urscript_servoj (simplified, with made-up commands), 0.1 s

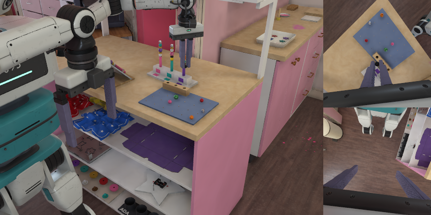R joints 113 7 -87 93 -67 94 -93, 371 37 235, 0 0 -100, 0 100 0, 128. L joints 53 105 -51 84 -81 93 -55, 286 652 153, 0 0 -100, -61 -80 0, 14. Torso joints 378. Base. Camera 853 -380 665, -47 71 -52, 84 55 -1
right: servoj([1.9689, 0.1265, -1.5222, 1.6155, -1.1703, 1.6468, -1.6271])
right: rq_move(0)
left: servoj([0.9174, 1.8345, -0.8951, 1.4702, -1.4113, 1.6238, -0.9542])
left: rq_move(227)
set_torso([0.378])
set_base([0.000, 0.000, 0.0000])

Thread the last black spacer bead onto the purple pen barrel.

right: servoj([1.9687, 0.1259, -1.5226, 1.6146, -1.1706, 1.6469, -1.6276])
left: servoj([0.9224, 1.8417, -0.8462, 1.3352, -1.4286, 1.6992, -1.2348])
left: rq_move(235)
